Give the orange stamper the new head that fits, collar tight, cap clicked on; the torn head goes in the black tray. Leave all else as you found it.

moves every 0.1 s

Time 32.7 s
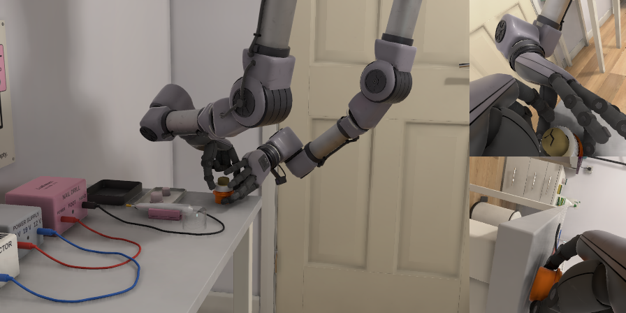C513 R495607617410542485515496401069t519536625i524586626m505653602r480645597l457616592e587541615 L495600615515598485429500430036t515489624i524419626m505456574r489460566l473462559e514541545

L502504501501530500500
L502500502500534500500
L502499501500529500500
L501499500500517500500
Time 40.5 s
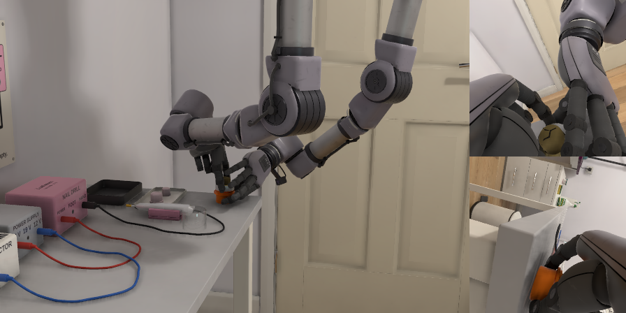C513 R495607617410541484515496401068t520536625i524586626m505653602r480645597l457616592e587541615 L495601614521598500505499400023t514481624i523429625m505457565r488459557l473462552e529542526

L500500498501464501500r500499499l500499499
L500499499501480501500
hold
hold
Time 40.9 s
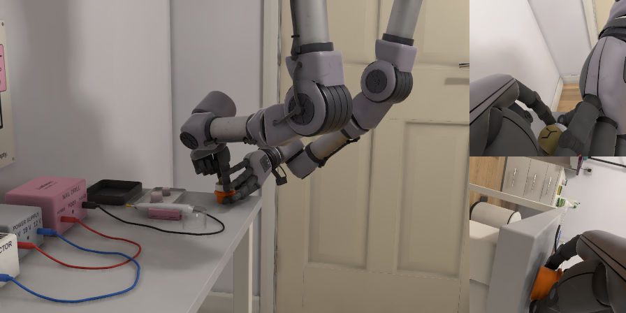C513 R495607617410540484516496401068t519536625i524586626m505653602r480645597l457618591e588541615 L495600613520598508538500407024t512480624i523429625m505456563r488458556l472461551e538541522

Lt506483497m500499499r500499500l500499499
Lt505487498i499511498
L501500501500500501500t502496499i500504499m500501500r500501500l500500501
L501500501500501501500t499500500i500499500m500501501r500501500l500501501
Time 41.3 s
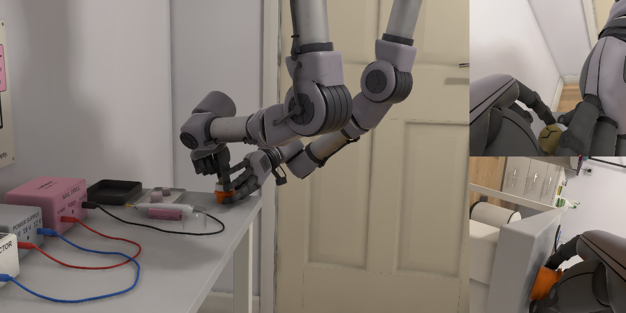C513 R495607617410540484516496401068t520536625i524586626m505653602r480645597l457618591e587541616 L495600613520598508538500407024t513481624i523428625m505455563r488457556l472460551e538541522

Lt500501500
L500500500500502501500i500499500
L500500501500513501500t501501500i500499500
L500501502500527500500t501503500i500497500
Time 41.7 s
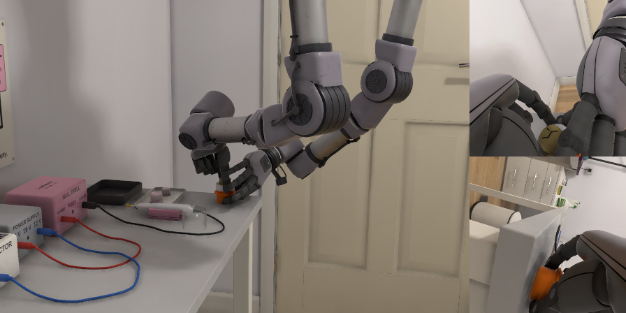C513 R495607617410540484516496401068t520536625i524586626m505653602r480645597l457618591e587541615 L495600613520598507533500406026t512482624i523427625m505456564r488458556l472461552e536541523

L499500503500542500500t501504500i500497500
L500500504500553500500i500498500
L501499504500559500500t501501500i500499500m500501504r500501504l500501503
L502499504500560500500t501500500i500499500m500500506r500501505l500501505
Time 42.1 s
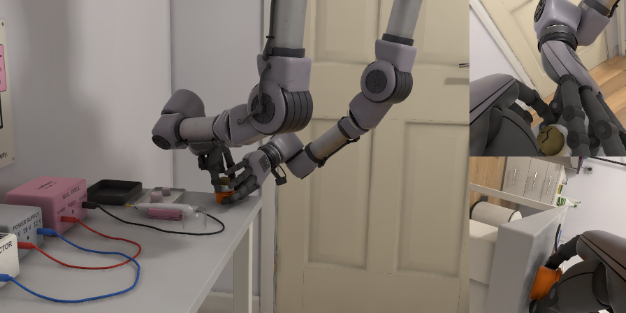C513 R495607617410541485515496401068t520536625i524586626m505653602r480645597l457616592e587541615 L495601614519598494469500405031t513486624i523424625m505456564r488458556l472461552e520543535

L502499503500560500500t501499500m500501507r500501505
L503499503499558499500t501499500i500499500m500500506r500501505l500501504
L503499502499549499500t501500500m500500504r500501505l500501503
L503499501499536500500t501500500
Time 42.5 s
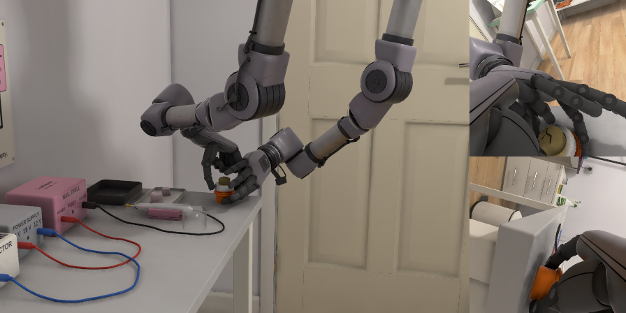C513 R495607617410541485515496401068t520536625i524586626m505653602r480645597l457616592e587541615 L496601615508598482408500461031t514485624i523423625m505457572r489460563l473462558e511539556

L502499499499520500500l500500501
hold
Li500497500
L501500499500501500500
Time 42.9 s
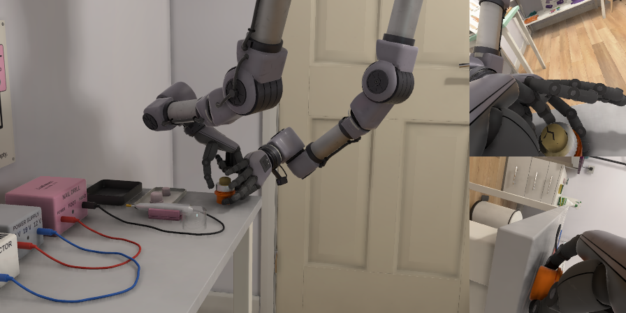C513 R495607617410541485515497401068t520536625i524586626m505653602r480645597l457616592e588542614 L496600615503598479401500484030t515485624i523424625m505457574r489460566l473463559e511538560

hold
hold
L501500499500499500500t500498500i500500501m500500501
Lt500495500i499504500
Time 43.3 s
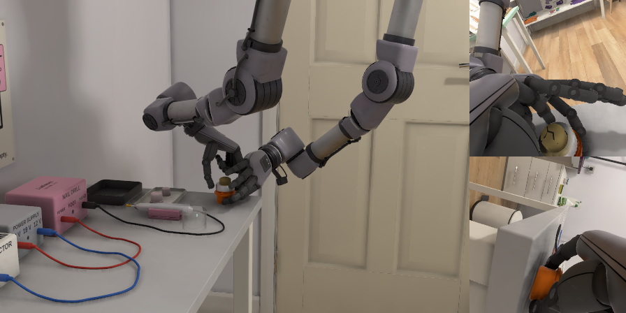C513 R495607617410541485515497401068t520536625i524586626m505653602r480645597l457616592e588542614 L496600615504598479401500484030t515485624i523423626m505457574r489460566l473463559e510538560

Li499505500
L501500499501499501500t500496500i499505500
L501500499500497501500
L500500499500494500500t501490499i499509498m500500498r500500498l500500499
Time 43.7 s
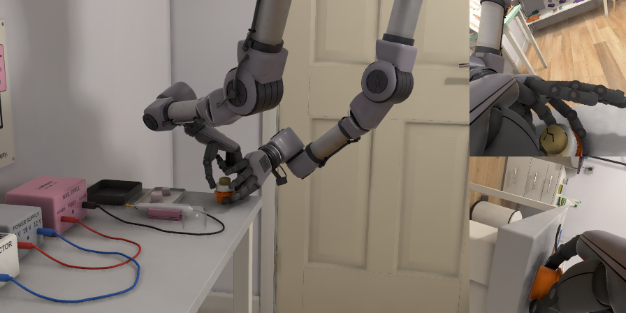C513 R495607617410541485515496401068t520536625i524586626m505653602r480645597l457616592e588541615 L496600615504598480401500483026t514482624i523427626m505457574r489460566l473463559e511538560

L499501499500485500500t502483497i499515496m500500497r500500497l500500497
L498501499500473500500t503482496i499515495m500500497r500500497
L498501498500458501500t504484497i499513496m500500497r500500497l500500498
L497501497500447501500t504483497i499515496m500500497r500500497l500500498
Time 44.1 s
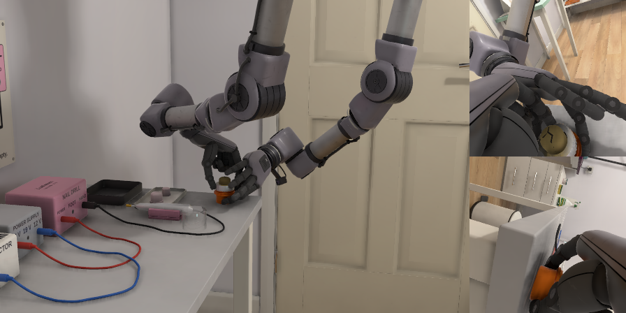C513 R495607617410541485515496401068t520536625i524586626m505653602r480645597l457616592e588541615 L496600615511598482415499447023t513481624i523429625m505457571r489460562l473463556e513540551

L498500496501442500500t504484497m500500497r500500497l500500498
L499500496501441500500m500500497r500499497l500500498
L500500496501441500500m500500497r500499497l500499498
L500500496501443500500
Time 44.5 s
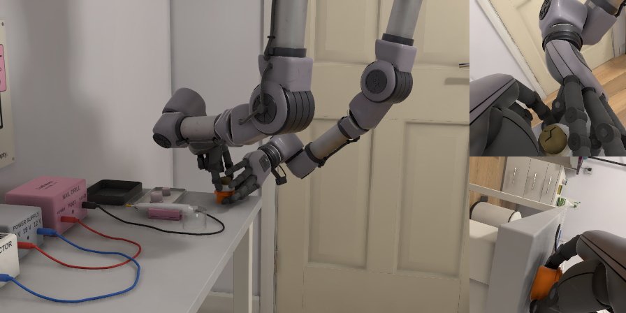C513 R495607617410541484515496401068t519536625i524586626m505653602r480645597l457616592e588541615 L495600614520598494474499404024t513481624i523429625m505457567r488459559l473462554e525543530

R500501500 L500500496501451500500t505484497m500500497r500499498l500499498
L501500498501464500500
L501500499501480500500
Lm500499499r500499499l500499499
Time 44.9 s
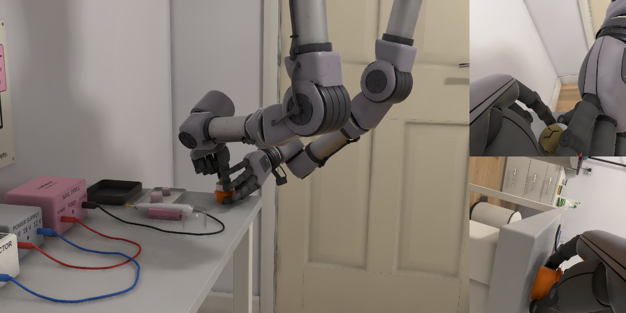C513 R495607617410541484516496401068t520536625i524586626m505653602r480645597l457617591e588541616 L495600613520598508537500407023t513481624i523428625m505457564r488458556l473461552e537541522

L501500501500498501500
hold
hold
L500500500500500500500
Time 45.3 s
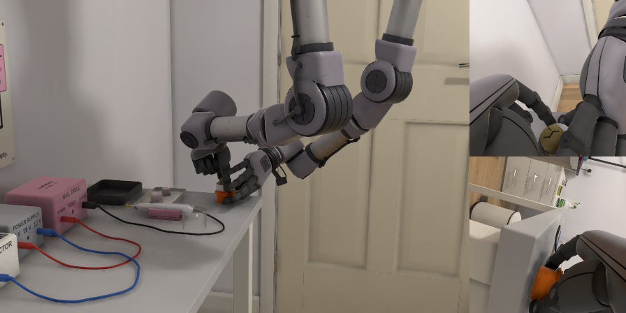C513 R495607617410540484516496401068t520536625i524586626m505653602r480645597l457618591e588541616 L495600613520598508538500407024t513481624i523429625m505456563r488457556l472460551e538541522

hold
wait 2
Lt505486498i499513497
L501500500500500501500t502494499i499505499
Lt500501500i500499500
